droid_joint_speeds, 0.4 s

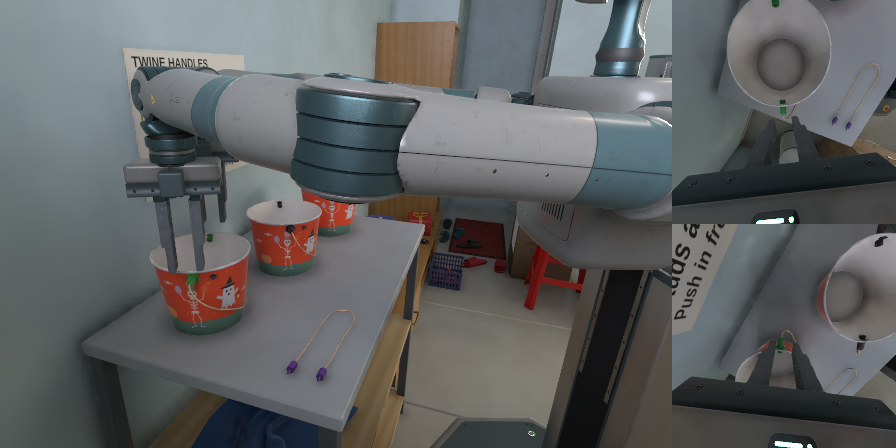R joints 96 16 -90 59 -86 94 -52, 761 -116 176, 0 1 -100, -100 -10 0, 30. L joints 96 17 -91 66 95 -93 -31, 741 106 176, 0 -1 -100, -98 -19 0, 30. Torso joints 635. Base. Camera 507 700 470, -1 -94 -35, -100 0 2

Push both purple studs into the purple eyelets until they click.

[0.02, -0.06, 0.02, 0.49, 0.04, -0.02, 0.79, 0.77, 0.03, 0.18, -0.09, 0.10, 0.05, 0.05, 1.35, 0.77, -0.002, 0.000, 0.000, 0.000]
